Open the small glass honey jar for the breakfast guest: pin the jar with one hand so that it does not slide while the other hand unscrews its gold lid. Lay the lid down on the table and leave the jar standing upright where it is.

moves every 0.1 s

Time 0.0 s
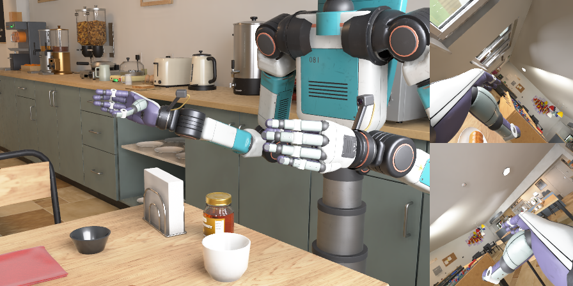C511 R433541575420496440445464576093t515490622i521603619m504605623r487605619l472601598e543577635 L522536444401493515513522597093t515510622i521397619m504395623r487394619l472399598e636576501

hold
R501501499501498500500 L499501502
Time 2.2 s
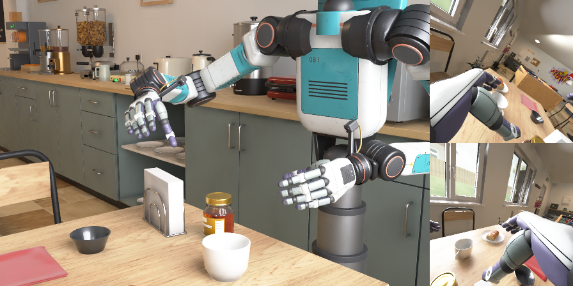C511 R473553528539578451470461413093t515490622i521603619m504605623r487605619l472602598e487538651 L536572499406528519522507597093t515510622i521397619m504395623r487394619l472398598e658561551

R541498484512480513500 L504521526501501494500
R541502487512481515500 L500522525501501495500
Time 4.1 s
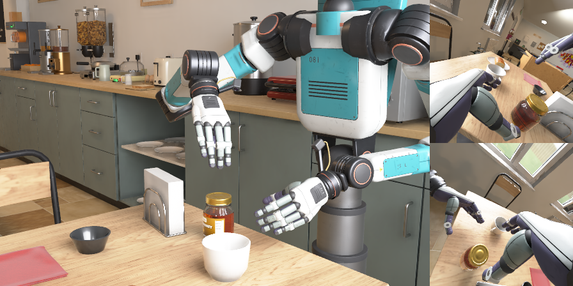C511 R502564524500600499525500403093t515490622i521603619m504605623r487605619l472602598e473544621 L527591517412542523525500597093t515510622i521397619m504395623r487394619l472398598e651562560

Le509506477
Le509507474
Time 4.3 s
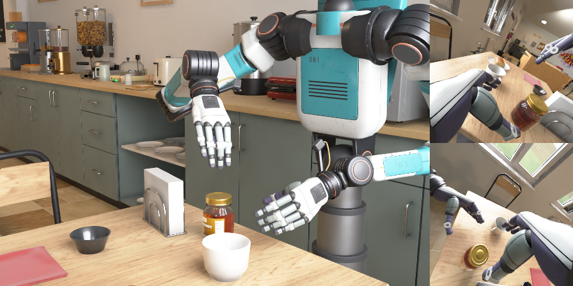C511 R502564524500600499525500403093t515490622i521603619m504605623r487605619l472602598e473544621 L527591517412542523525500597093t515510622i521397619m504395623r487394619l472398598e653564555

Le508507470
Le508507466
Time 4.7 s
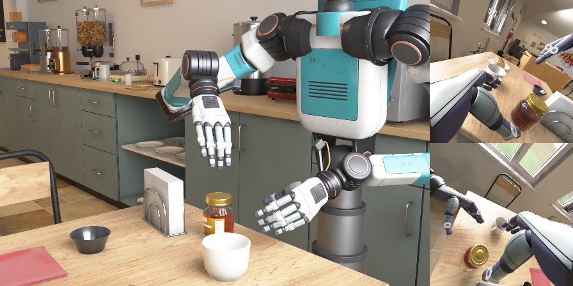C511 R502564524500600499525500403093t515490622i521603619m504605623r487605619l472602598e473545621 L527591517412542523525500597093t515510622i521397619m504395623r487394619l472398598e656567540

R501502501t500503500i500498501m500497500r500497500l500498501 L497501501t500497500i500502501m500503500r500503500l500502501e499507460
R502511503t500506500i500495502m500494500r500494500l500496502 L491504505t500495500i500504501m500505500r500505500l500503502e491508482
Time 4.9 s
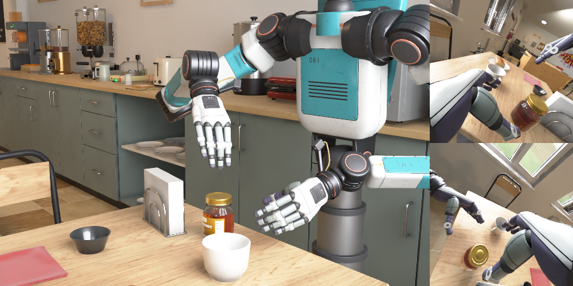C511 R502564524500600499525500403093t515491622i521603619m504605623r487605620l472601599e473545621 L527591517412542523525500597093t515509622i521397619m504396623r487395619l472399599e656568531

R502522505t500509500i500492503m500491500r500491500l500494503 L481509509i500504501m500505500r500505500e481512502
R502532506t500510500i500490503m500490500r500490500l500494503 L469514514t500496500i500503501m500504500r500504500e470518513
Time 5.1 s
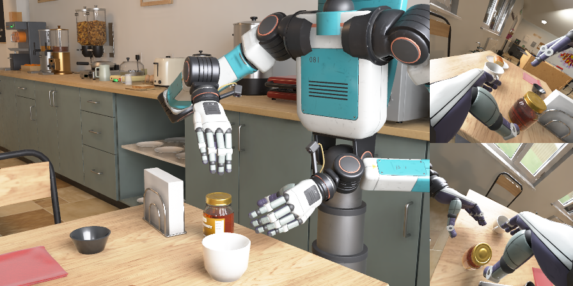C511 R503569525500600500525500403088t515496622i521599621m504600623r488599620l472598600e475546623 L523593519412542523525500597091t515505622i521400620m504399623r488399620l472401600e652571531

R502537505t500509501i500496501m500497500r500495500 L463515515i500501500l500502501e464519515
R501532503t500501500r500501500l500502499 L466513514e466517505
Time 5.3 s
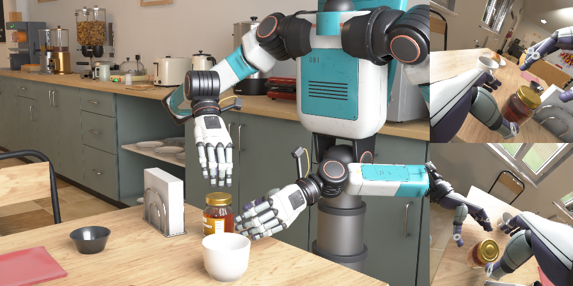C511 R503577526500600500525500403077t515502622i521593622m504595623r488594620l472594602e478548627 L514597522412542523525500597088t515504622i521401620m504401623r488401620l472402600e644575535

R500524502t500501500i500499500m500498500r500499500l500503499 L472509510i500499500e471514491
R500519501t500511500i500493501m500495500r500498500l501500500 L479507507t500493500i500502500m500502500e477511484
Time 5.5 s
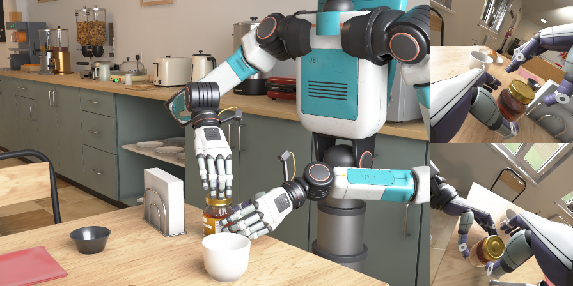C511 R503583527500600500525500403078t515502622i521594622m504596623r488596620l472596601e480549629 L508599525412542523525500597087t515503622i521401620m504401623r488401620l472403601e637578533

R500513500500500500500t500499500i499500500m500499500r500501500l500501499 L485505505t500499500m500501500e483508486
R501508500t500499499i499500500m500499500r500499500l501500500 L491503503t500501500i500501500
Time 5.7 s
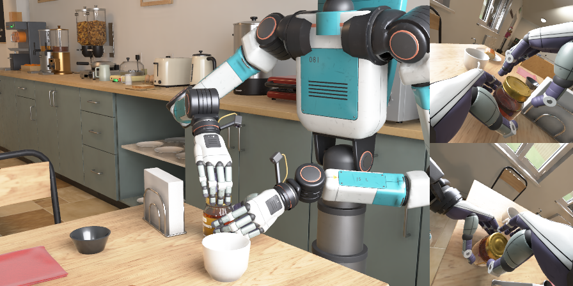C511 R503586527500600500525500403068t515508623i521590622m504592623r488594620l472596601e481550629 L504600526412542523525500597082t515500622i521402621m504402623r488401620l472403601e633580530

R501504500t500495499i500502500r500499500l500497502 L495501501
Rl500497502 L498500500
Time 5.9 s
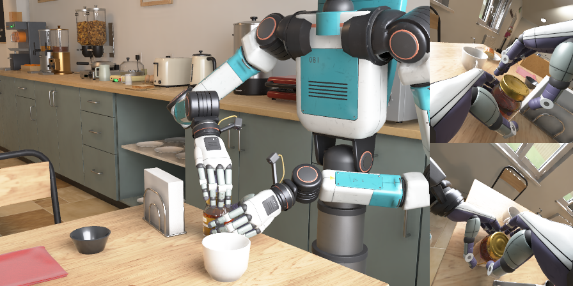C511 R503587527500600500525500403074t515503622i520592622m504593623r488594620l472596601e481550629 L503601526412542523525500597085t515502622i521402620m504402623r488401620l472403601e632581530

Rl500496502
R500500500
hold
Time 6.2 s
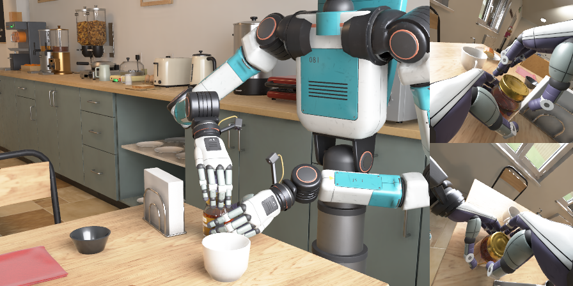C511 R503588527500600500525500403075t515503622i521592622m504593623r488593620l472592603e481551629 L503601526412542523525500597086t515503622i521402620m504402623r488401620l472403601e632581530

hold
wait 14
Ri500499500m500499500l500499500 Lt500499500i500513503m500501500l500498499
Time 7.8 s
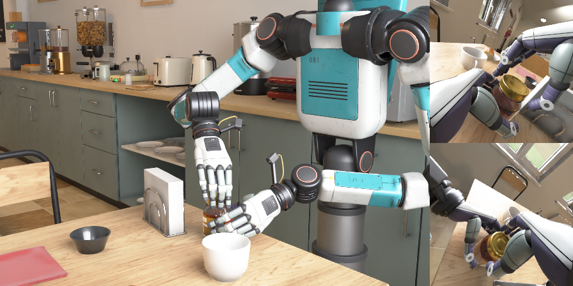C511 R503588527500600500525500403074t515503622i521592622m504593623r488593620l472592603e481551629 L503601526412542523525500597086t515503622i521402621m504402623r488401620l472403601e632581530

Rt500504500i500496501m500496500r500496500l500496501 Lt500496500i500518503m500505500r500504500l500501501
Rt500507500i500492501m500492500r500493500l500494502 Lt500493500i500515502m500508500r500507500l500504502
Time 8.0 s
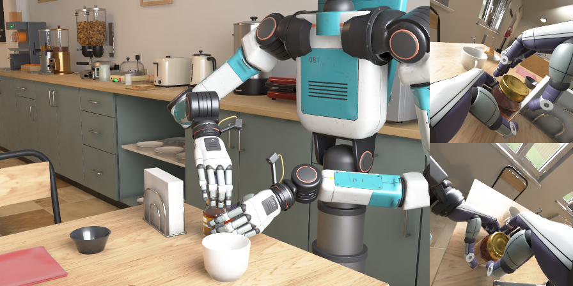C511 R503588527500600500525500403070t515505622i521590623m504590623r488591620l472590604e481551629 L503601526412542523525500597076t515501622i521414623m504405623r488403620l472403601e632581530

Rt500510500i500490500m500490500r500490500 Lt500490500i500502500m500510500r500510500l501507503
Rt500510500i500489500m500489500r500489500l500496502 Lt500489500i500497500m500511500r500511500l501509503
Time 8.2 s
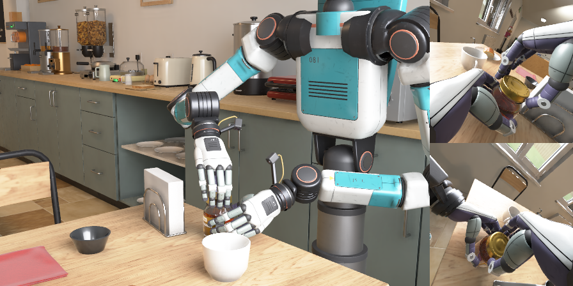C511 R503588527500600500525500403059t515510622i521583623m504584623r488585620l472586605e481551629 L503601526412542523525500597069t515497622i521415623m504411623r488410620l472408603e632581530

Rt500506501i500490500m500489500r500489500l500495502 Lt500498500i500501500m500503500r500510500l501509503
Rt500503500i500498500m500499499r500496500l500494502 Lt501483500i499514500m500502500l500507502
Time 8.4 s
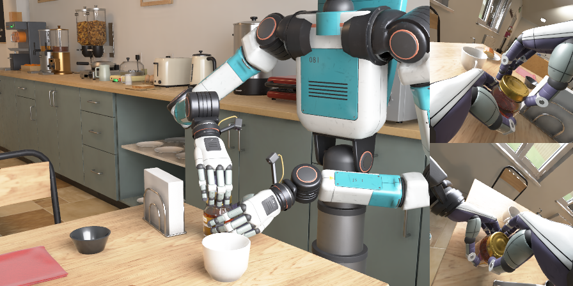C511 R503588527500600500525500403054t515511622i521580623m504580623r488578620l472583606e481551629 L503601526412542523525500597067t515495622i521414623m504414623r488416620l473413605e632581530

Rt502521497i500490500m500497499 Lt502467495i499526498m500507499
Rt503538489i499481498m500493498 Lt503457490i499528497m500510498
